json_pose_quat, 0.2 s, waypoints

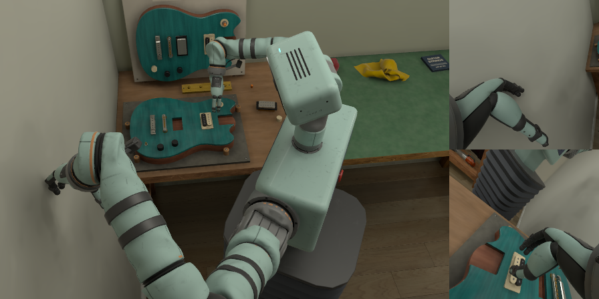R 382 -394 117, 1 0 -100, -27 96 0, 33, tips 13 16 104, 17 62 105, 4 62 105. L 347 343 544, 0 0 -100, -100 0 0, 81, tips 13 10 103, 18 -89 104, 4 -90 105. Base. Camera -67 665 1223, 24 -60 -76, -92 -39 2
{"right": {"position": [0.382, -0.394, 0.117], "rotation": [0.004, -0.137, 0.991, 0.002], "gripper": 0.033, "thumb": [0.013, 0.016, 0.104], "index": [0.017, 0.062, 0.105], "middle": [0.004, 0.062, 0.105]}, "left": {"position": [0.347, 0.343, 0.544], "rotation": [0.002, 0.707, -0.708, 0.001], "gripper": 0.081, "thumb": [0.013, 0.010, 0.103], "index": [0.018, -0.089, 0.104], "middle": [0.004, -0.090, 0.105]}, "base": [0.000, 0.000, 0.000]}

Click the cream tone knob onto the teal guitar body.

{"right": {"position": [0.344, -0.432, 0.116], "rotation": [0.001, -0.106, 0.994, 0.000], "gripper": 0.034, "index": [0.018, 0.062, 0.105]}, "left": {"middle": [0.003, -0.090, 0.105]}}
